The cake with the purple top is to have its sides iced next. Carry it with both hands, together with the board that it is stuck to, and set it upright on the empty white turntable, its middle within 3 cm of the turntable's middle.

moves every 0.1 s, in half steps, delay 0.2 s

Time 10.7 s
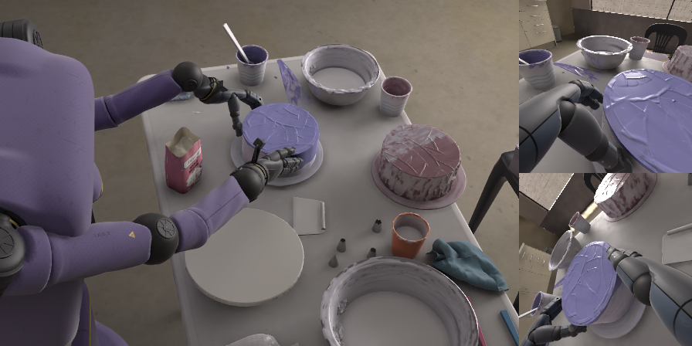C546 R515804563474520594584553512030t551588564i526633580m507633580e464763461 L507814596549575456447485417082t517511604i526405606m507405606e402800575

R482460502i500496505m500494507 L502464491i500506502
R482474502m500494508 L500480492
Ri500495506m500493509 L500490492t501500500i500507502
Ri500495506
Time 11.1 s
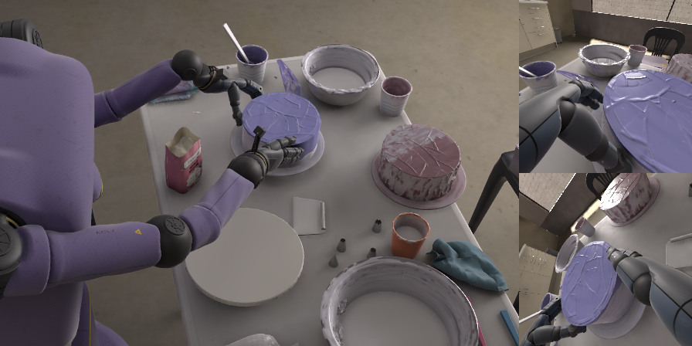C546 R515797563474520594584553512029t551588564i526633580m507633580e469758457 L507807596549575456447485417082t516511604i526406606m507406606e404799576

Ri500495506m500493509 Li500508502
R480488502i500494507 L502492491
R480480500i500494507m500494507 L502486489i500509502
R476472495i500493508m500494508 L501478484
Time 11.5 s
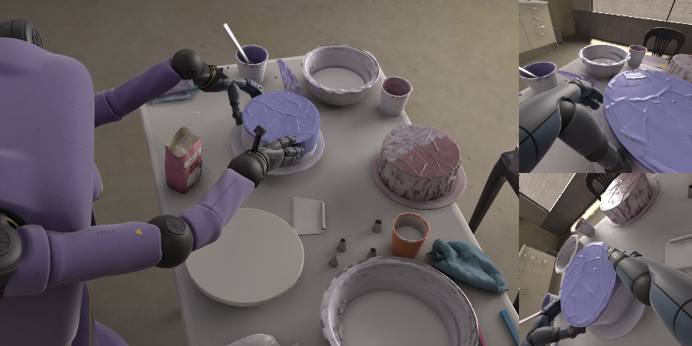C546 R515797563474520594584553512028t551588564i526632582m507632582e469758456 L507807596549575456447485416082t516511604i526406606m507406606e404799576

R474466483502496502500i500493508m500493508 L500468471500506498500i500510502
R472460471502498502500i500493509m500493508e526494446 L502462459500508498500
R467456456502500502500i500492509m500493508e520516429 L501460445500510500500t502499500i500510502
R463456436505500503500m500493508 L499460425500514500500i500510502
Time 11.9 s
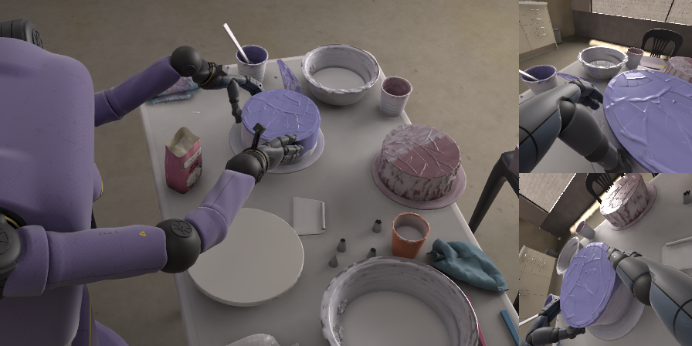C546 R514792559475520595584553510027t551588564i526631583m507631583e474756449 L507802592548575455446485417082t516511604i526406606m507406606e405798576

R463462418509500502500 L498466409500516498500i500511502
R461470408509500502500 L496474399498516498500t503498501
R460478406511498504500 L493482395498514498500t503497501
R460482406511496504500 L491486396500514498500t503496501i500511502
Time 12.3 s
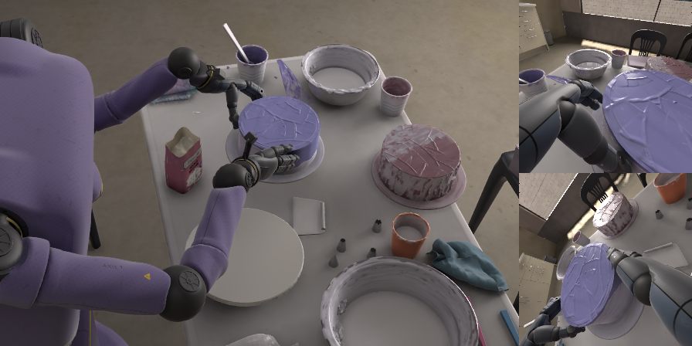C546 R510785541481519596584554506026t551588564i526630585m507630585e475763426 L506795576544575451439485422082t516512603i526407606m507407606e407799572

R458488404511496504500 L489490394500516498500t504495501e502504489
R456490405513494503500 L487494396500516498500t504495501i500511502e500502500
R455494407515494503500 L486498399498514500500t505495501i500512502e501504484
R455492407515494505500 L483494397498514500500t505494502e503502487
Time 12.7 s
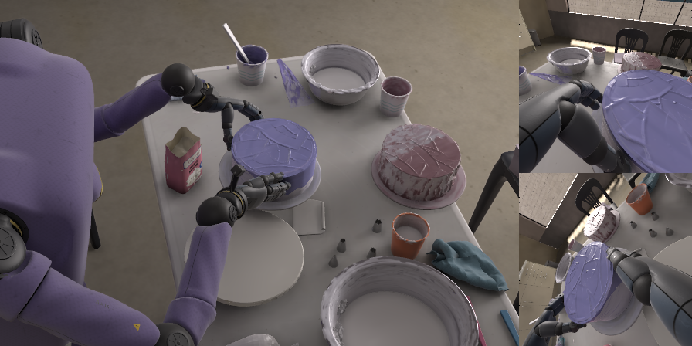C546 R505783518483513598583555507026t551588564i526630585m507630585e470768403 L503794556540575448433486428082t515510604i526406606m507406606e406801568

R455494407515492505500 L481494398500514498500t506495501i500513502e506500491
R453492410515492503500 L480496400500514498500e507502486
R451494410515494503500i500493507 L480498400498514498500t506495501i500514502e512500489
R449494410515494503500 L478496400498514498500t506496501e516498491
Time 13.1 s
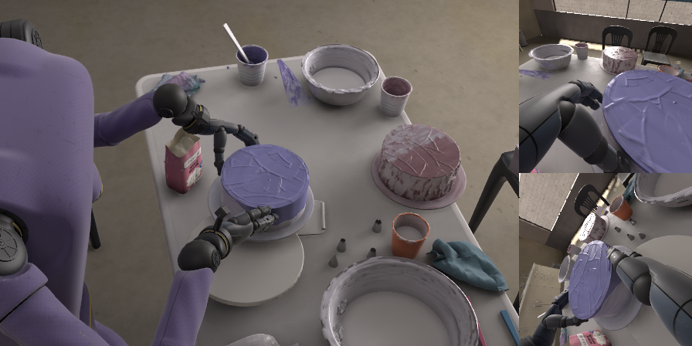C546 R498783496484505599582556510026t551588564i526630585m507630585e459768381 L499794536535576445427485433082t516509604i526406606m507406606e407802565

R450498416515494501500 L477502405498512498500e517496494
R455508430513494502500 L479512417498512498500t507497500i500515502e510500488
R461518451511494502500e459484461 L485520436498510500500t507496501e500504482
R473522479i500494506e479500486 L492526461t507496501i500516503
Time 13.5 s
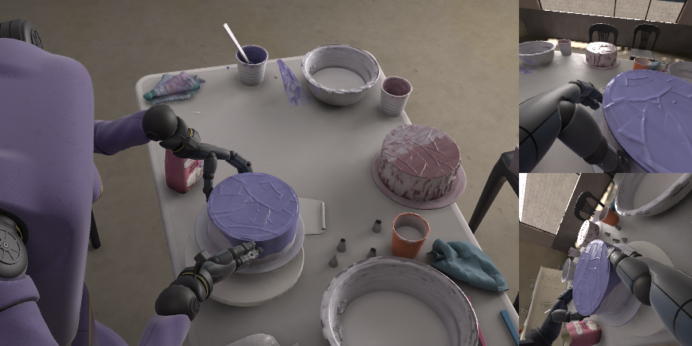C546 R490784476485499599582556513026t551588564i526629585m507629585e446762364 L495796517531575442422485440082t516510604i526406606m507406606e408802564

R482522500 L496526478i500516502
R486518511 L498522488500502498500
R487512515m500494506 L498516492
R487506515 L498512492i500516502
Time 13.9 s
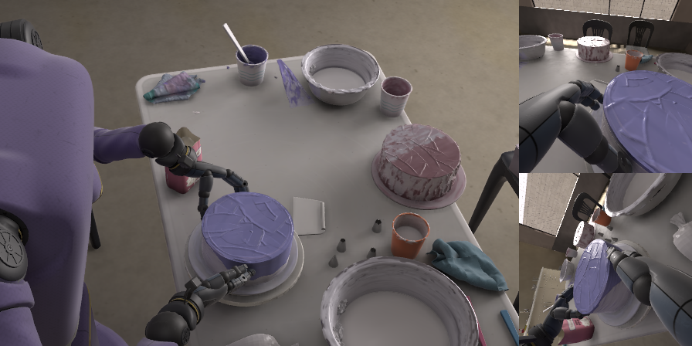C546 R488790471486498599582556513026t551588564i526630585m507629585e441764361 L494801513530575441421485441082t517511603i526407606m507407606e406803562

R487504515506492501500 L498508492
hold
hold
R485498515i500495505
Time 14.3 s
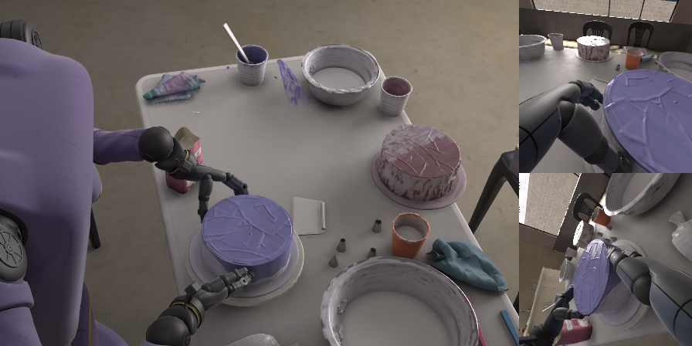C546 R488792471485497599583555514025t551588564i526629586m507629586e440765362 L494803513530575441421486441082t517511603i526407606m507407606e405803563

hold
R488498513i500496505m500495506 L499504494i500516502
R491498508 L500504498
R495498503 L499502504i500516502
R497496496m500497503 L500502512i500516502
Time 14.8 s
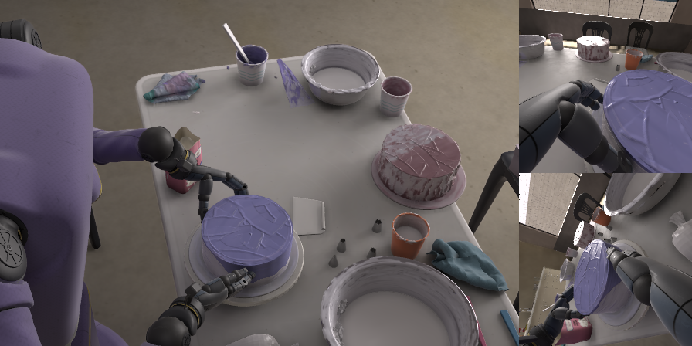C546 R488792471485497599583555514025t551588564i526628586m507628587e441764361 L494803513530575441420486441082t518511603i526408606m507408606e404803563

R498494488i500497503m500497503 L500498520i500515502
R497490476i500497503m500500499 L497492527t503496501
R497480466i500502497m500504496 L493480534t498500501i500502501
R498464458i500505495m500505495 L491466537t495503500i500495499
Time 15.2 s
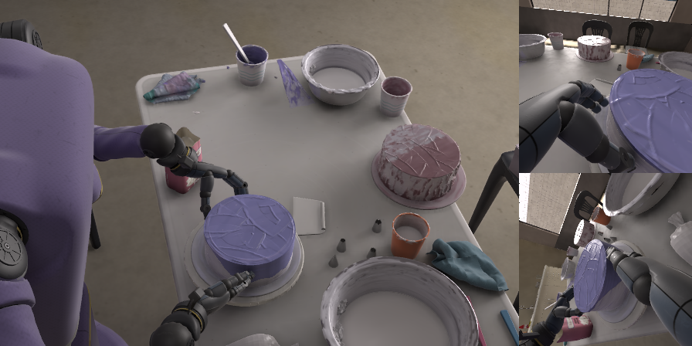C546 R489791467483495598581555517021t551588564i526625590m507625590e443758359 L494803517530575441420485442076t522507605i526415608m507415608e404802566

R498450460 L492452532i500494499e520486527
R499442467 L494442522t497503499i500495499
R499438476i500501499m500501499 L495438513t498502499
R498440480i500501499m500501499 L495440507
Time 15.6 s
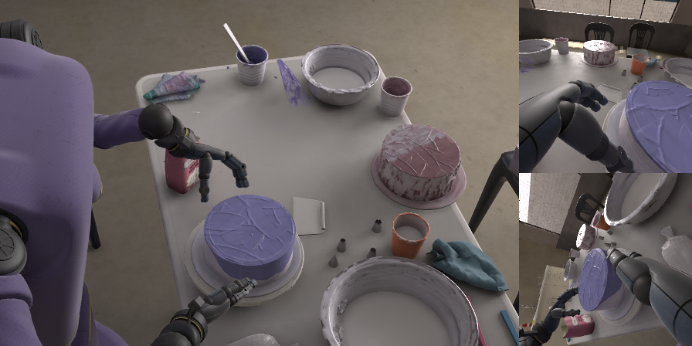C546 R489781459483495598581556517026t551588564i526629585m507629585e442743354 L493793524530575441420485442082t518509605i526409607m507409607e407800571

R499444484i500501498m500501498 L495444503
R500456488 L496456503
R498468492 L496470503
R499482496 L496484501
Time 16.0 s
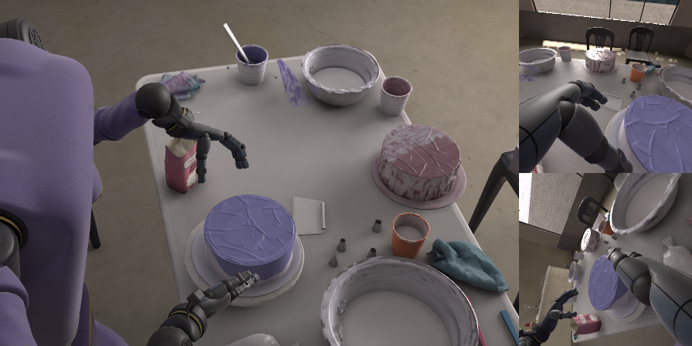C546 R489770455482494598581556518027t551588564i526631584m507631584e440732351 L492782524530575441420485442082t517511604i526408607m507408607e414798570

R498492500 L498492500
hold
hold
hold
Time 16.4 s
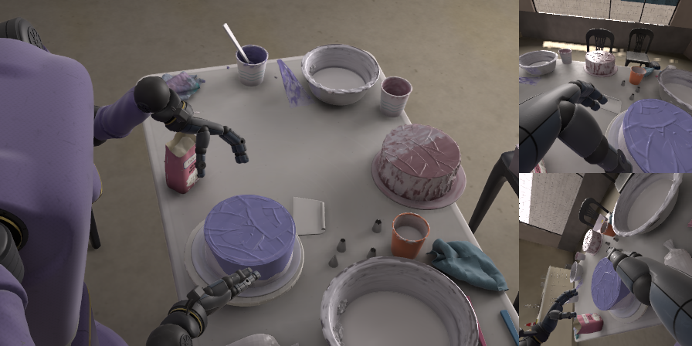C546 R489768454482494598581556518028t551588564i526631584m507631584e440730351 L492780524529575441420485442082t517511604i526408607m507408607e416798570

hold
hold
R496494503 L497500505
hold
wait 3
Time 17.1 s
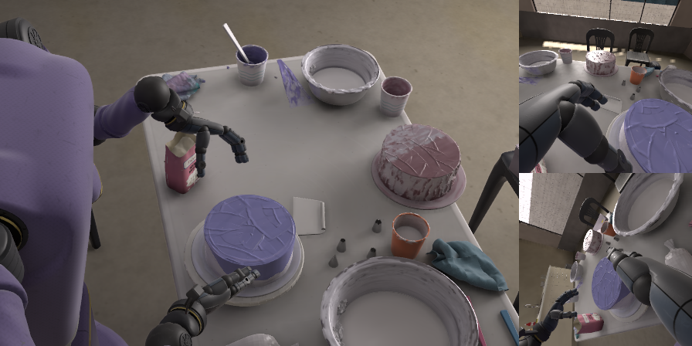C546 R489768454482494598581556518028t551588564i526631584m507631584e440730351 L492780525529575441420485442082t517511604i526408607m507408607e415798570

hold
hold
hold
hold
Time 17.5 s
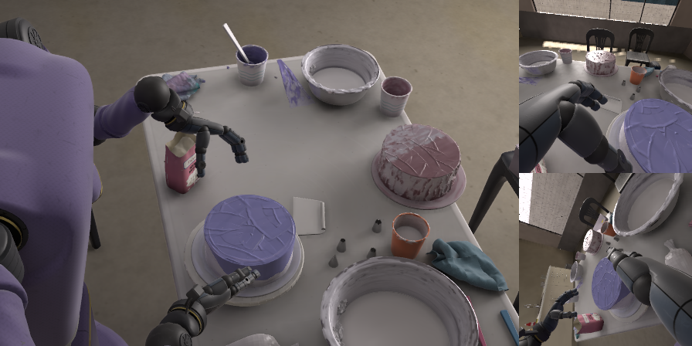C546 R489768454482494598581555518028t551588564i526631584m507631584e440730351 L492780525529575441420485442082t517511604i526408607m507408607e415798570

hold
hold
hold
hold
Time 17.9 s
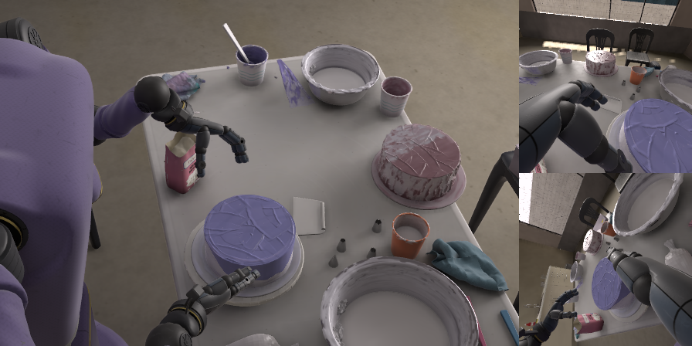C546 R489768454482494598581555518028t551588564i526631584m507631584e440730351 L492780525529575441420485442082t517511604i526408607m507408607e415798570

done
